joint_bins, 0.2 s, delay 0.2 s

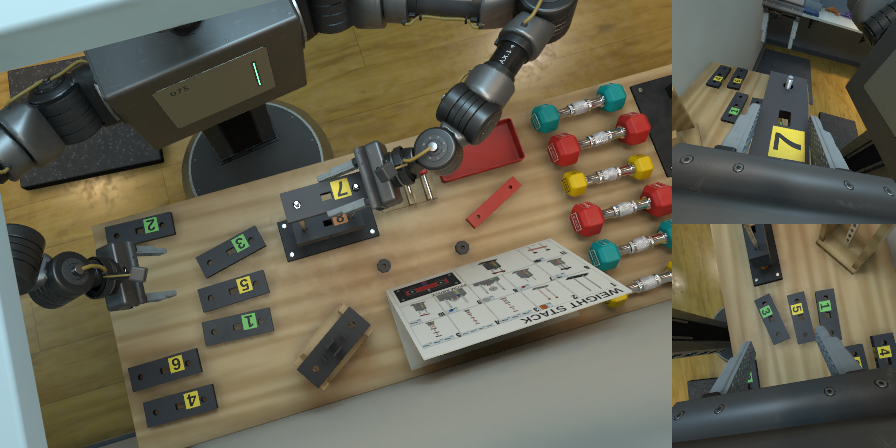R joints 124 62 -99 135 -61 28 -85, 396 -236 284, 8 50 -86, 99 -16 0, 72. L joints 114 57 -106 127 -16 32 -89, 407 103 348, -14 -90 -40, -99 15 0, 56. Torso joints 697. Base. Camera 620 11 1311, -16 8 -98, 42 91 0

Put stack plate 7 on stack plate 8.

128 128 128 128 128 128 128 168 120 128 123 129 129 122 118 106 128 128 128 128
